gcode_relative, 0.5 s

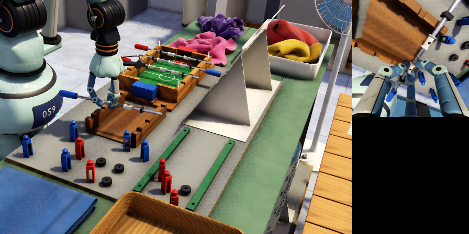R 295 -46 115, 0 -1 -100, 3 -100 1, 17, tips 0 -10 147, 16 11 148, -17 12 148. Base. Camera 885 -962 726, -32 79 -52, 91 41 6

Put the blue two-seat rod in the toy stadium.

G91 G1 X9.0 Y67.8 Z9.0 A-0.4 B0.6 C35.4 S1.9
